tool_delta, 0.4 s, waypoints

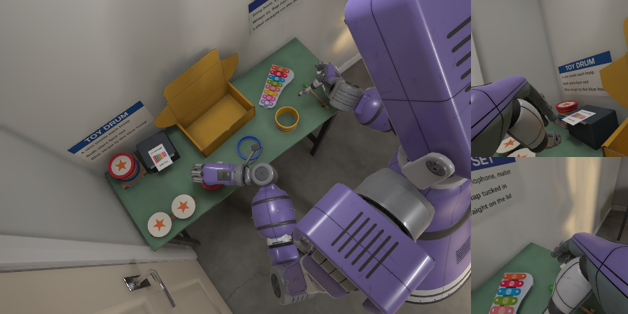R 174 925 564, -57 77 28, 53 9 84, 96, tips 15 -16 121, 21 109 122, 4 110 123, -13 111 120. L -190 936 269, -62 72 31, 78 58 23, 17, tips 15 -30 125, 21 -63 126, 4 -63 125, -12 -64 122. Base. Camera 1065, -8 95 31, 100 8 0

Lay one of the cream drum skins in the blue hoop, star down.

R468411557511488472500t500500501i500500500m500499500r500501499 L387522530544486534501t500500500m500500500r500500500 B500500500
